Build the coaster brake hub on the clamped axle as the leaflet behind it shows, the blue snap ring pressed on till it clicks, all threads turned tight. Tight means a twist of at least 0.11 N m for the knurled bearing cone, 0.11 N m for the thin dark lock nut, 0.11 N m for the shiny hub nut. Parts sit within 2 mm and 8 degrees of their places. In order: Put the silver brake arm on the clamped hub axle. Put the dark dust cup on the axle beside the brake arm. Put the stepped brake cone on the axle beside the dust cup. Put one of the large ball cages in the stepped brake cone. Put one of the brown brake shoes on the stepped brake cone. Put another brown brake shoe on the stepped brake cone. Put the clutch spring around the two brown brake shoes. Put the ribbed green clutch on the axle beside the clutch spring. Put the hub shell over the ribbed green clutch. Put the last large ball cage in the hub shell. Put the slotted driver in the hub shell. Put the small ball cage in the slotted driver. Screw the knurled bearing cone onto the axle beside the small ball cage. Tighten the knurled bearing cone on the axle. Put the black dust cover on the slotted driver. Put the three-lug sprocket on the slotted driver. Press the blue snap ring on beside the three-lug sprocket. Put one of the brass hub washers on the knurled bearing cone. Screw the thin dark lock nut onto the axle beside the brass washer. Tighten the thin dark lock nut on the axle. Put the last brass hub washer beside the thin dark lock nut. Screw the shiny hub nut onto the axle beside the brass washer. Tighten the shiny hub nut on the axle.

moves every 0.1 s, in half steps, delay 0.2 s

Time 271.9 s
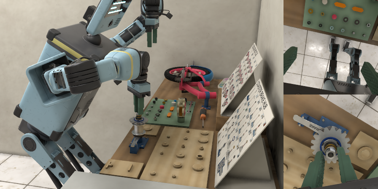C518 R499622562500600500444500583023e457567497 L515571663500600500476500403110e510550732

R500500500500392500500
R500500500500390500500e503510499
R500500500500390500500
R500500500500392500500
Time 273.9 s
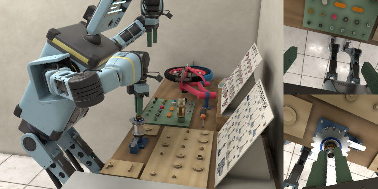C518 R499622562500600500536500407014e459577496 L515571663500600500476500403110e510549732

R500500500500582500500
R500500500500600500500
R500500500500602500500e497486501
R500500500500604500500
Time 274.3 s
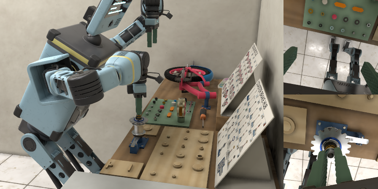C518 R499622562500600500496500400014e459575496 L515571663500600500476500403110e510550732

R500500500500604500500
R500500500500604500500e497490501
R500500500500604500500
R500500500500604500500
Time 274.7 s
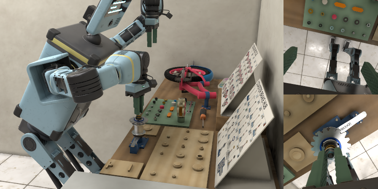C518 R499622562500600500435500424014e458573496 L515571663500600500476500403110e510549732

R500500500500602500500e497488501
R500500500500602500500
R500500500500604500500e496486501
R502500501500604500500
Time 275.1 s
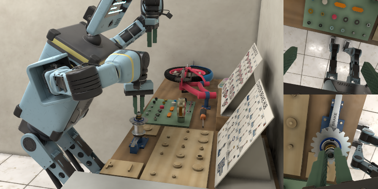C518 R499623562500600500400500491014e458571496 L515570663500600500476500403110e510549732

R502500501500604500500
R502500501500604500500e497488501
R502500501500604500500
R502500501500604500500e497484503
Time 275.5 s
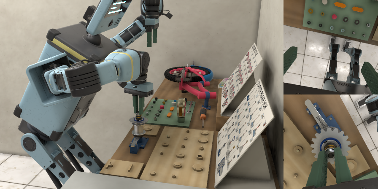C518 R498623562500600500422500562014e457569496 L515571663500600500476500403110e510550732

R502500501500600500500
R502500501500586500500
R502500501500570500500
R502500501500562500500e499488504
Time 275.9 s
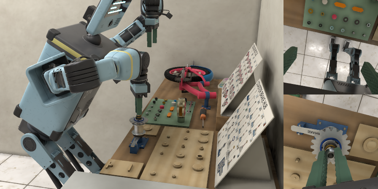C518 R498623562500600500486500599014e456566497 L515571663500600500476500403110e510550732

R502500501500560500500
R502500501500560500500
R502500501500560500500
R502498501500560500500
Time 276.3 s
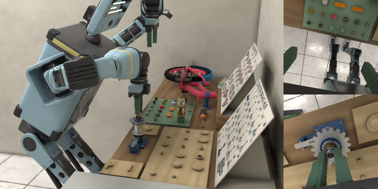C518 R498623562500600500540500592014e456564497 L515571663500600500476500403110e510549732

R502498501500560500500e497486503
R502498501500560500500
R500498500500558500500
R500500500500498500500
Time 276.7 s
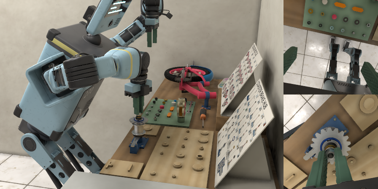C518 R499623562500600500575500566014e455562498 L515571663500600500476500403110e510549732

hold
hold
hold
hold
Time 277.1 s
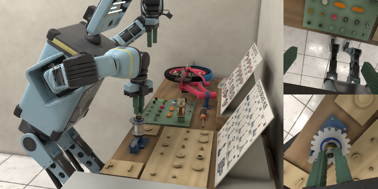C518 R499623562500600500578500562014e456562497 L515571663500600500476500403110e510549732

R500500500500516500500
R500500500500530500500
R500500500500526500500
hold
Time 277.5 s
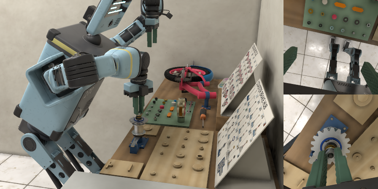C518 R499623562500600500584500554014e455562497 L515571663500600500476500403110e510549732

hold
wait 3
R500502500
hold
hold
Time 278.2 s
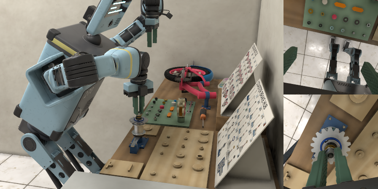C518 R499623562500600500587500550014e455562497 L515571663500600500476500403110e510549732

R500502500500500500510
R500502500500500500509
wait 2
R500500500500480500500e501498503
R502500501500442500500
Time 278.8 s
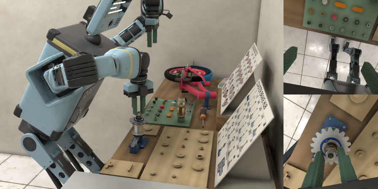C518 R499623562500600500586500550023e455562497 L515571663500600500476500403110e510549732

R502500501500416500500
R500500500500408500500e503508499
R500500500500406500500
R500500500500406500500
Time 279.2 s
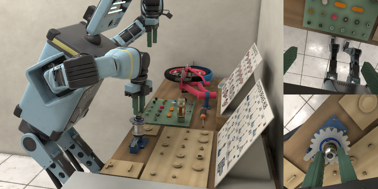C518 R499623562500600500563500578023e456564497 L515571663500600500476500403110e510549732

R500502500501406498500e501514496
R501502498501406498500
R500500500500406500500e503508499
R500500500500406500500
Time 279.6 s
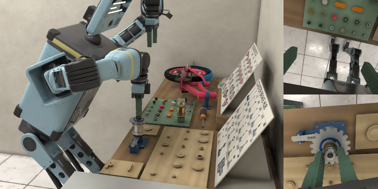C518 R499623562500600500499500600023e456566497 L515571663500600500476500403110e510549732

R500500500500406500500
R500502500500406500500e501506498
R500500500500426500500
R500500500500464500500
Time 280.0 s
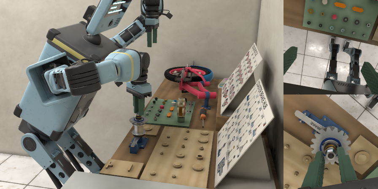C518 R499623562500600500435500576023e457568496 L515571663500600500476500403110e510549732

hold
hold
R500500500500500500477
hold
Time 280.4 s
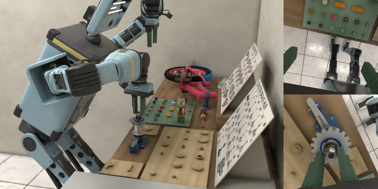C518 R499623562500600500413500550023e457569496 L515571663500600500476500403110e510549732

hold
hold
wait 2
R502500501500526500500
R502500501500552500500
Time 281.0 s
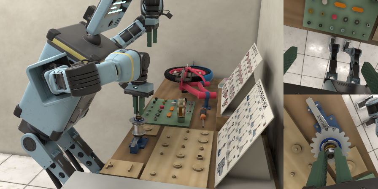C518 R499623562500600500413500550014e457569496 L515571663500600500476500403110e510549732

R502500501500564500500
R500500500500478500500e500500500
hold
hold
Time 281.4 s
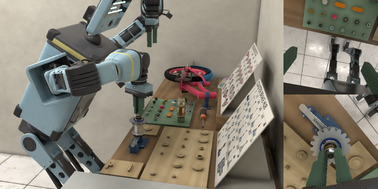C518 R499623562500600500431500572014e457568496 L515571663500600500476500403110e510549732

hold
hold
R500500500500516500500
R500500500500530500500
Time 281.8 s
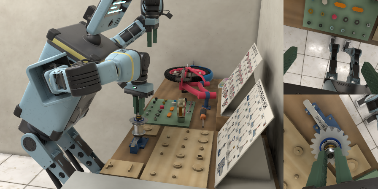C518 R499623562500600500418500557014e457568496 L515571663500600500476500403110e510549732

R500500500500524500500
R500500500500512500500
hold
hold
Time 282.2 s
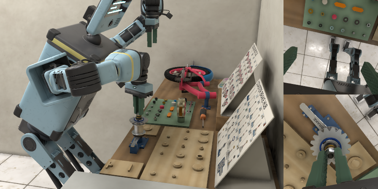C518 R499623562500600500426500567014e457568496 L515571663500600500476500403110e510549732

R500500500500502500510
hold
hold
hold
